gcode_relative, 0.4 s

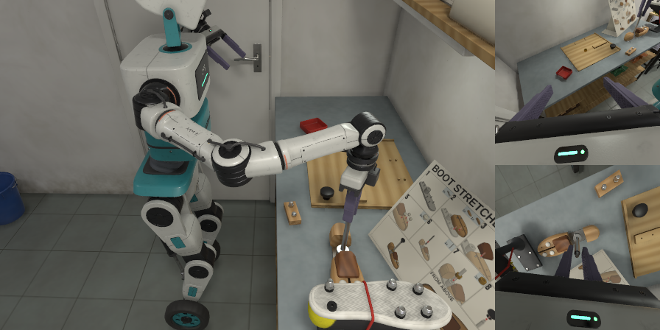R 576 -373 182, 0 0 -100, 48 88 0, 22. L 203 378 321, 74 -32 -59, -41 -91 -2, 128. Base. Camera 376 -1037 843, -8 79 -60, 100 7 -4

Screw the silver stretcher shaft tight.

T1 G91 G1 X-0.4 Y-0.9 Z-0.4 A0.1 B0.0 C17.1 S1.8
